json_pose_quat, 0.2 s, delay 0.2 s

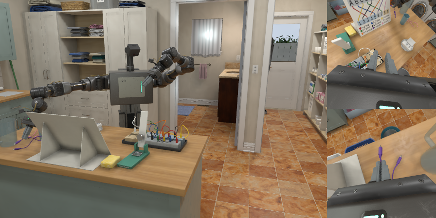R 670 -687 88, 45 -39 -81, -63 -77 2, 3. L 607 35 365, 15 -72 -68, -98 -20 0, 22. Base. Camera 2258 -195 631, -95 20 -25, 21 98 0
{"right": {"position": [0.670, -0.687, 0.088], "rotation": [0.112, 0.896, -0.317, 0.290], "gripper": 0.003}, "left": {"position": [0.607, 0.035, 0.365], "rotation": [0.256, 0.710, -0.578, 0.312], "gripper": 0.022}, "base": [0.000, 0.000, 0.000]}

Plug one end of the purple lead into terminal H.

{"right": {"position": [0.673, -0.697, 0.149], "rotation": [0.207, 0.931, -0.084, 0.288], "gripper": 0.005}}
